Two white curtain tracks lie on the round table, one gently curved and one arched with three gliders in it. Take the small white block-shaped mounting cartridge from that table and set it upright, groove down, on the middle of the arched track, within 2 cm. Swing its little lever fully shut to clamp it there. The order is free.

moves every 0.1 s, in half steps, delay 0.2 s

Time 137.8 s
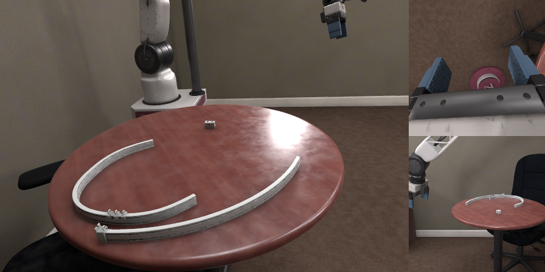C525 R624539521514595472443485419094e497404586

hold
R498502493
R495502484498500499500
R488504463495500496500
R477506440491500496500
R466508419488500493500
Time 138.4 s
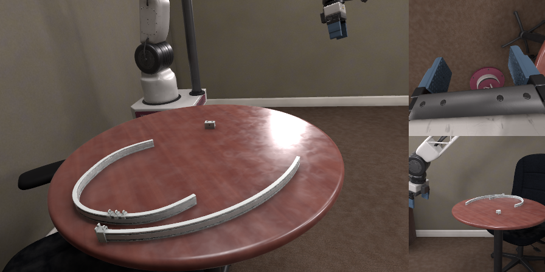C525 R622539517515594471443484420094e497404584

R458508406486500492500
R453508400486500492500
R450508400486498492500
R446508402486498492500
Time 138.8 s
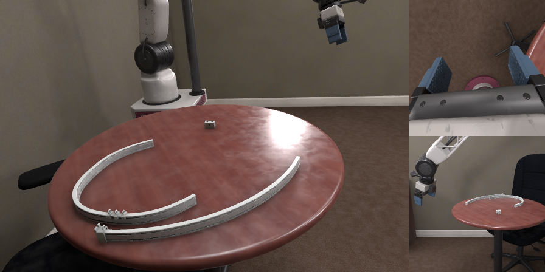C525 R614541498520590462442480421094e493404579

R444508405486498492500
R438508409486496492500
R434510411488496493500
R430510413488496493500
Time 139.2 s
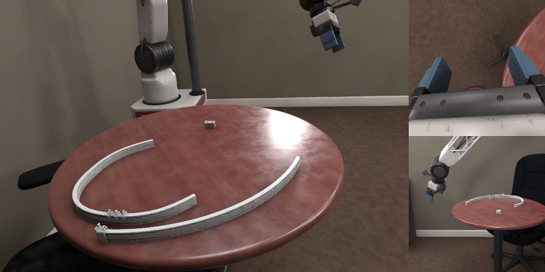C525 R601543478526585454442475422094e488405573

R428510416488494493500
R424510421489492494500
R422510424491492496500
R418514429492492494500
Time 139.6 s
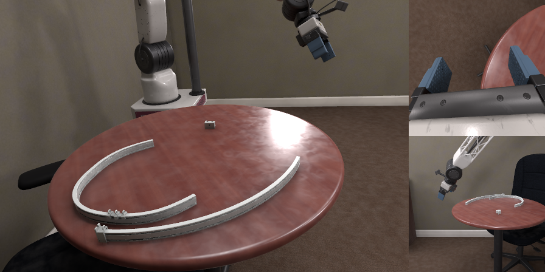C525 R586545460532580448445472422094e481405568

R415514434492492494500
R410514440494490495500
R406514445495490494500
R403518452498488493500e468488466
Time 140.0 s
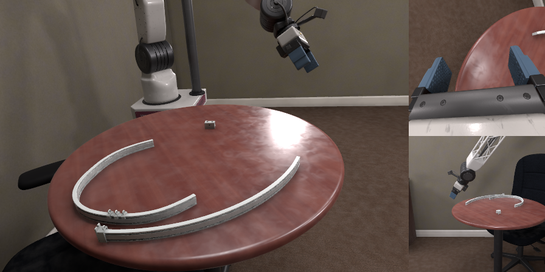C525 R567548446538575447449469420094e474405562

R401520458499488494500
R398522466501486496500
R396522475501486496500
R396524482504488495500
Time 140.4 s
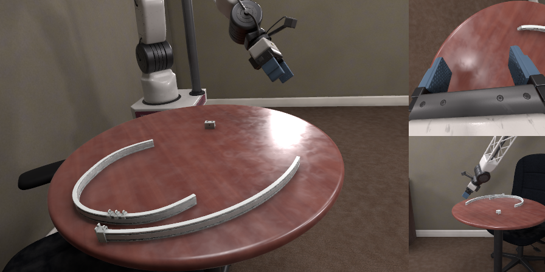C525 R546552438547573450455471416094e467403555

R394526491505488496500
R396526499508486496500
R395526506508486496500
R395526513511486496500
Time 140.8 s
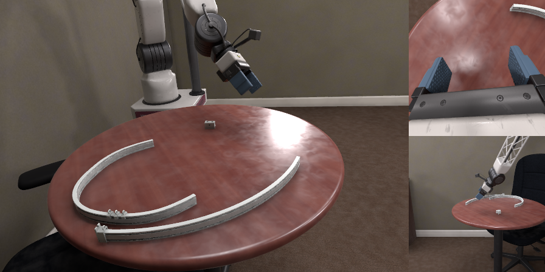C525 R524557436554573457463475411094e458402551

R396524519511486496500
R397526527514486495500
R399524534515486496500
R403522539515488496500
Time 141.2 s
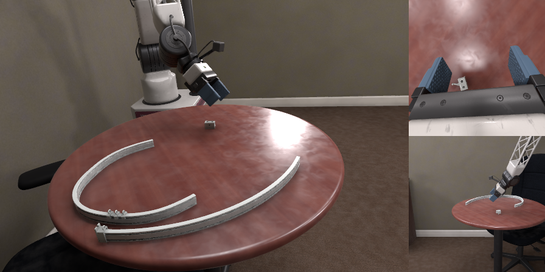C525 R502563440560574469472484405094e448401547

R409520542515488496500
R422518541515490496500
R436514535512492497500
R456510525508494499500
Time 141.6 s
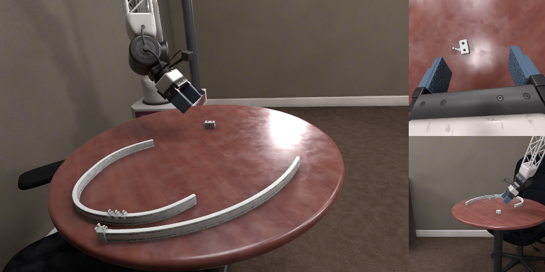C525 R483567449565574483480495402094e440401546

R472506517506496499500
R487504510
R495502504502500501500
hold
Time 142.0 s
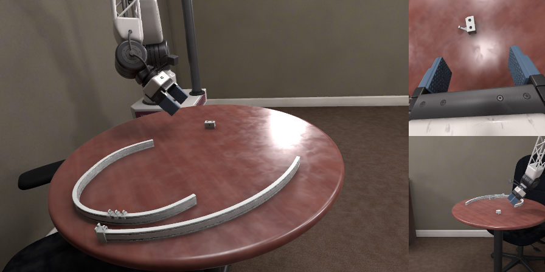C525 R476568453566574488483500402094e436401546

hold
hold
R510502500
R523508500
R544514498
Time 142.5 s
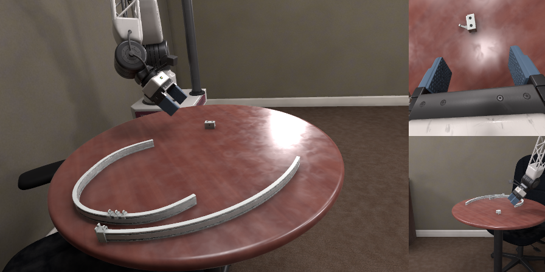C525 R476569453566574488482500402094e437401546

R560520497
R564522498e532510474
R556520499
R540514500
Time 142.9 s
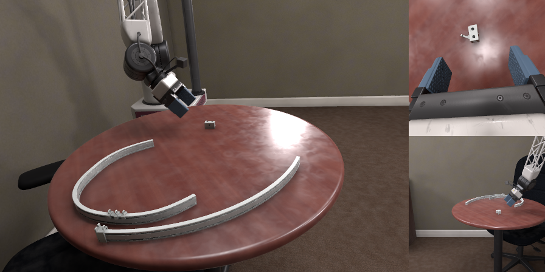C525 R486572453566575488482500402094e442403542

R524506498
R511502498
hold
hold
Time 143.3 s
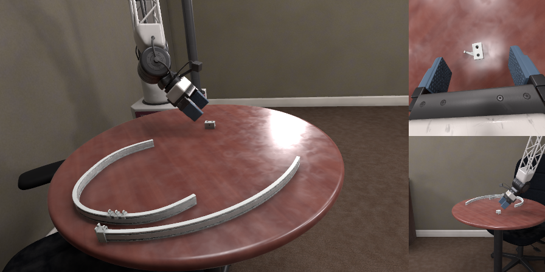C525 R493574452566574488482500402094e445404540

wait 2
R503508500500498500460
R508516499500498500460
R514526498500500500460
R517530498
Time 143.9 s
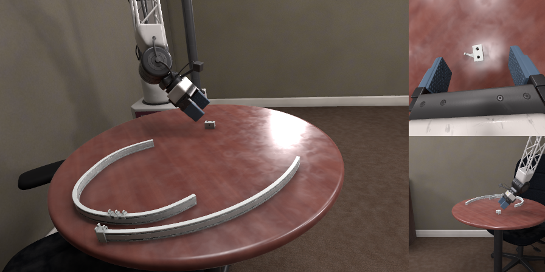C525 R494575452566574489483500401094e446405538

R517530498
R517526498500500500463
R512522497
R508516499
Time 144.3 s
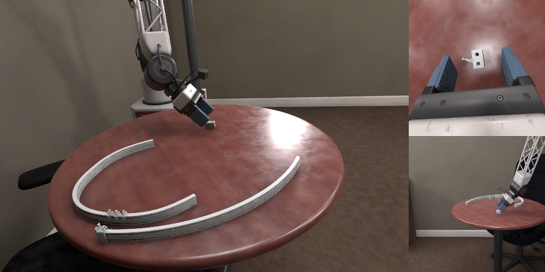C525 R498581452566574489483500401058e449409533

R504508501
hold
hold
R500500500500500500470
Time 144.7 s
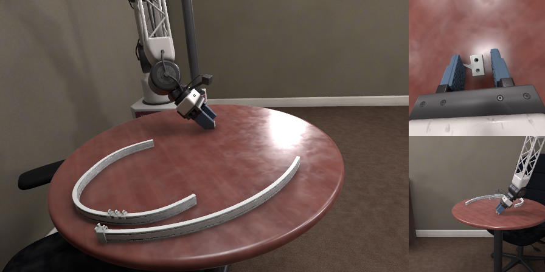C525 R499584452566574489483500401043e450410531

hold
hold
hold
hold
hold
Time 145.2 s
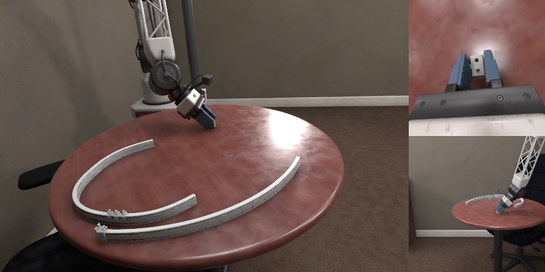C525 R499584452566574489483500401019e450410531

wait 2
R500490497500502500500
R495476494500506500500
R486458485502512501500
R479446474503516502500
R468448459502518504500
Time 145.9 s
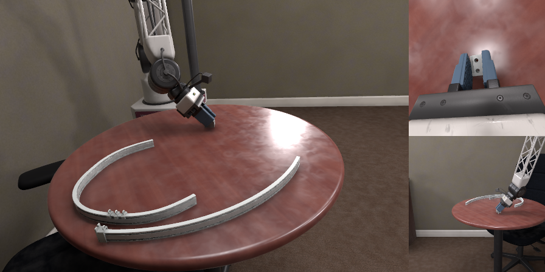C525 R498581451565575487480500402019e449407535

R455460446502520504500
R442478431502522504500
R433492420502524504500
R429500414502526504500
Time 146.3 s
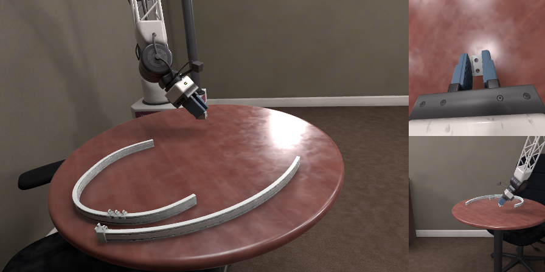C525 R490571441561576480467501406019e444404539

R428502413502528504500
R428500413502528504500
R426500415502528504500
R426500415502528504500
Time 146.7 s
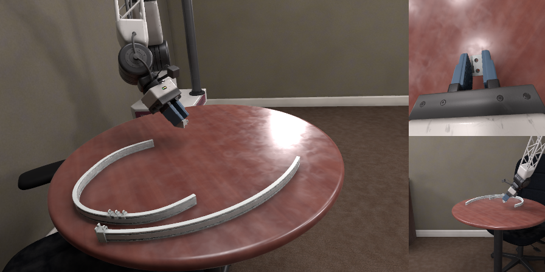C525 R475571424555578470449502414019e438407532

R425502414502526504500
R428502413504526505500
R428502413504528505500
R426502415502528504500
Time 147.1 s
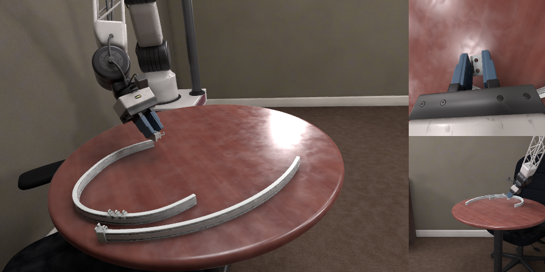C525 R459571406546580462434503425019e433411524

R426500415501528506500
R426500415501526506500
R428502416502526504500
R432506421502526504500
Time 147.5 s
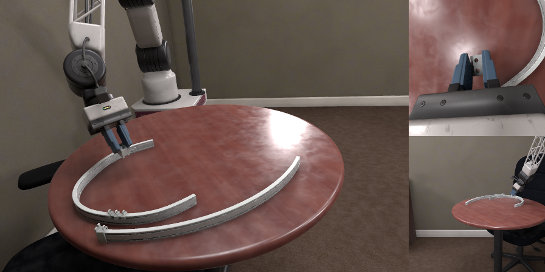C525 R443571388535583456420502440019e428416515

R438510429502524504500
R450518443502520504500
R466526459502514504500
R478524473500510503500
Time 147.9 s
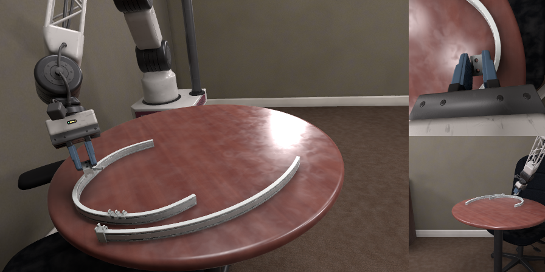C525 R429573372525584452411501455019e424422507

R486516485500506500500
R495508494500504500500
hold
R500500500
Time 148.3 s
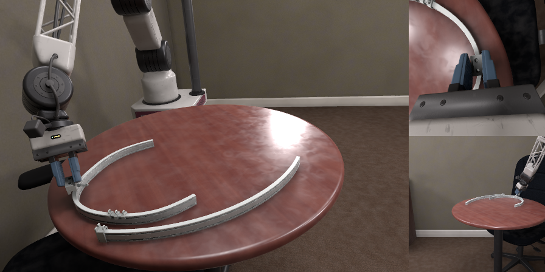C525 R424577367521585451408500461019e423425503

hold
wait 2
R501502498
R502506494500498500500
R501508496
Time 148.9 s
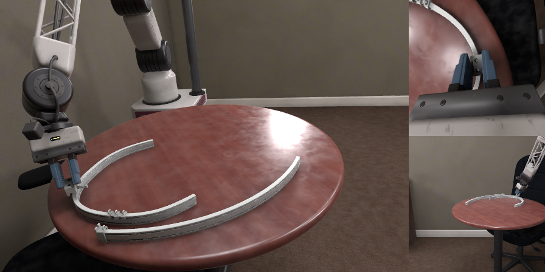C525 R424577367520585451408500462019e423425503

R501508498
R502506501
hold
R502500501
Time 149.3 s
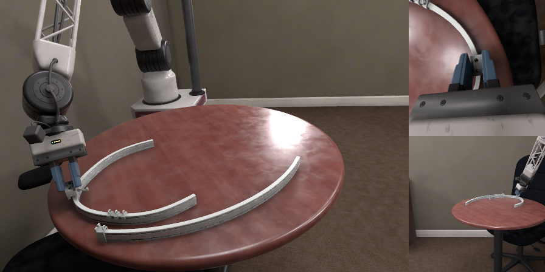C525 R425579366521585451408500461019e423427502

R504500501
hold
R504502501
R502502501
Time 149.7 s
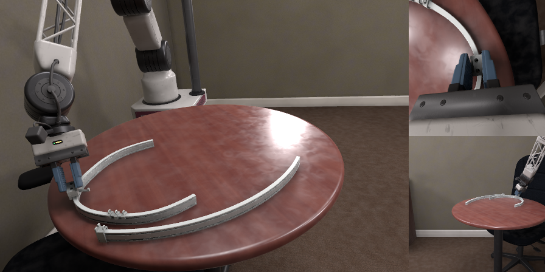C525 R425579366520585451408500461019e423427502

R502504501498500499500
R500506500494500495500
R499506502488500493500
R498504503483500492500
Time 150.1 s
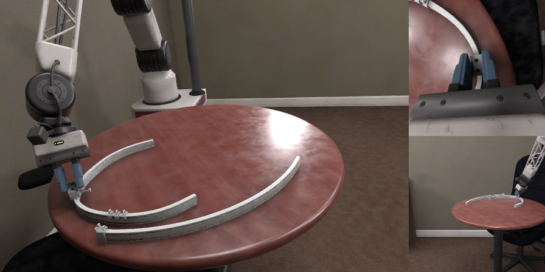C525 R426580367522584450408500461019e423427502

R496504505480500493500
R496504505483500492500
R498504503491500496500
hold
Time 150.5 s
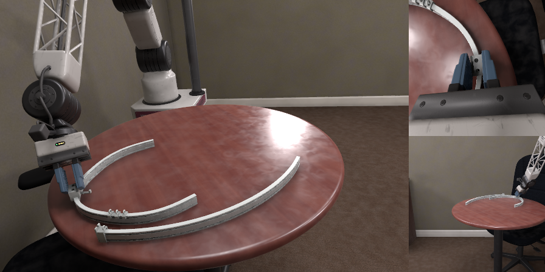C525 R425580367526575439408500461019e422428504

hold
R501504498500500500532
hold
hold
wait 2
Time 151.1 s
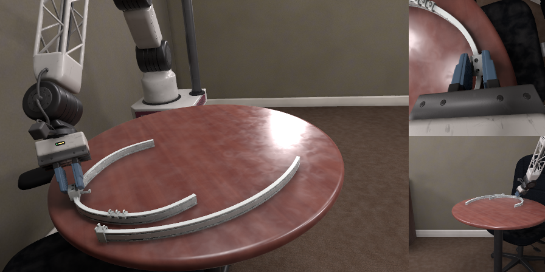C525 R425580367526574438408500461019e421428504

hold
hold
hold
hold
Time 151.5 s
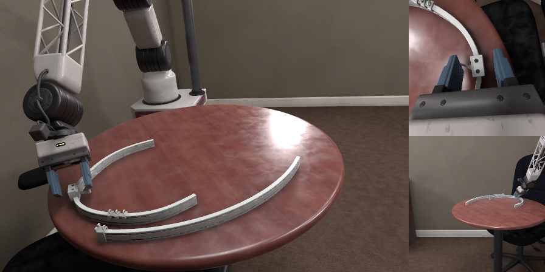C525 R425581367526574438408500461051e422429504

R508498503
R516498505
R515508504
R509518502
R501520496
R496512489
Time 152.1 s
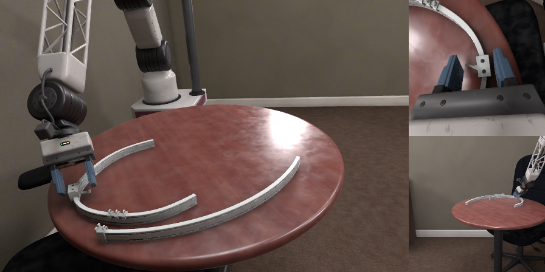C525 R427582368526574438408500461051e423429503

R495504486
R496502485500500500465
R496502485
R495500486
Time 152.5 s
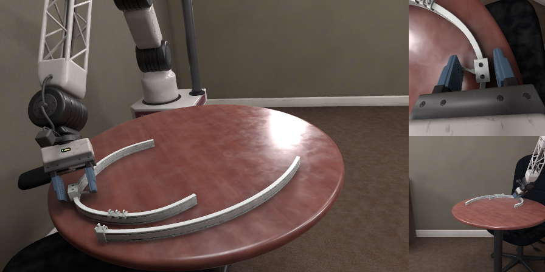C525 R427584366526574438408500461051e422431501

R498498489
R503498492
R504500495
R504500495
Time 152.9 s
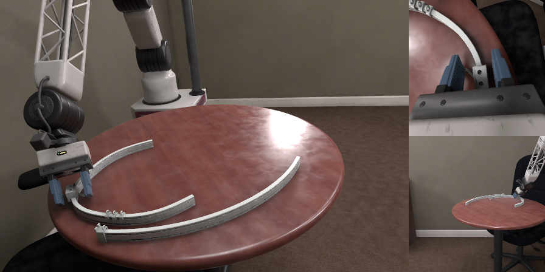C525 R427584363526574439408500461031e422432500

hold
hold
hold
R502500501500500500513
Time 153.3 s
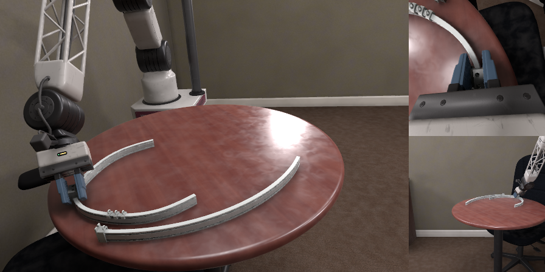C525 R427584362526574438408500461020e423432500

hold
hold
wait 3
R500496500500500500540
R500486500500500500540
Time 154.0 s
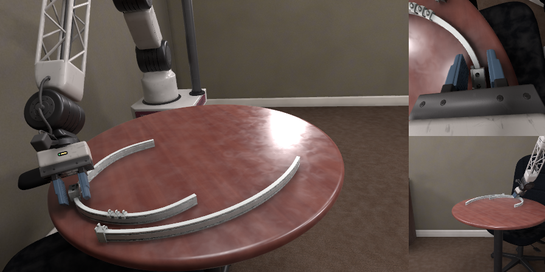C525 R427584362526574438408500461033e423432500

R499474502500500500540
R496458505500500500533
R494448511
R491444518
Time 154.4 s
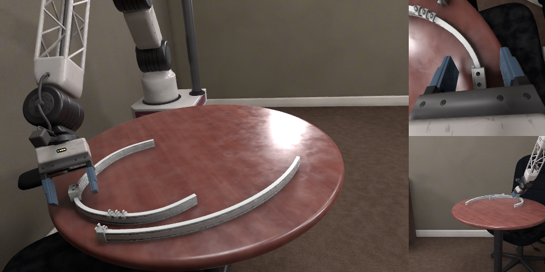C525 R427580363526574438408500461073e423429502

R489448524
R487450528
R490456527
R493468520
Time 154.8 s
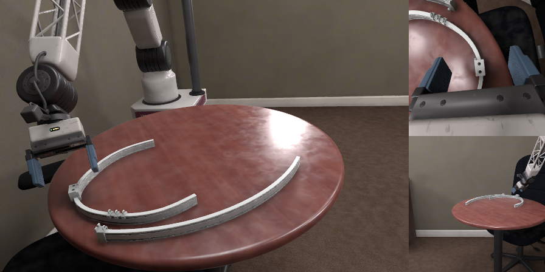C525 R425569367526574438408500461094e422422511

R496486512
R498492503
hold
hold
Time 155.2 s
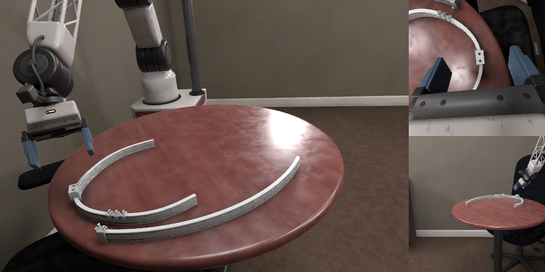C525 R424563371526574438408500461094e422418515

hold
hold
hold
hold
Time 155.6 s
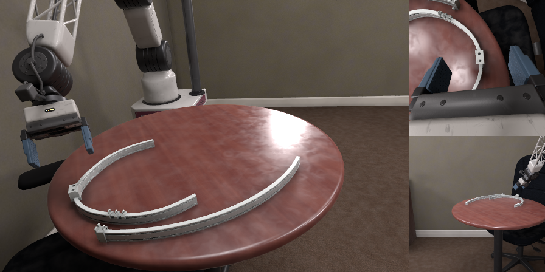C525 R424563371526574438408500461094e422418515

hold
hold
hold
hold
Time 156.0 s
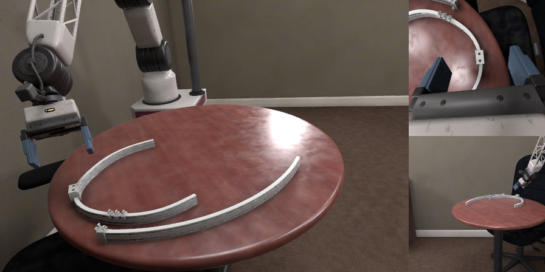C525 R424563371526574438408500461094e422418515

done
